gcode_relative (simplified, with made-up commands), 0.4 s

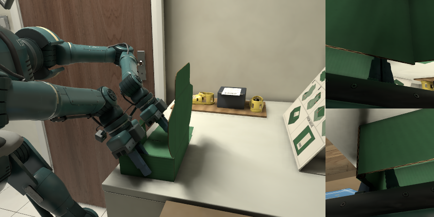R 497 -7 28, 53 -1 -85, 4 100 1, 19. L 525 191 37, 65 0 -76, 1 100 0, 1. Base. Camera 670 -524 382, -23 92 -33, 97 23 -3

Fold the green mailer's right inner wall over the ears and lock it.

T1 G91 G1 X-0.5 Y-1.0 Z0.1 A0.0 B-0.1 C0.1 S13.3
T2 G91 G1 X0.0 Y0.0 Z0.0 A0.0 B0.0 C0.0 S0.0
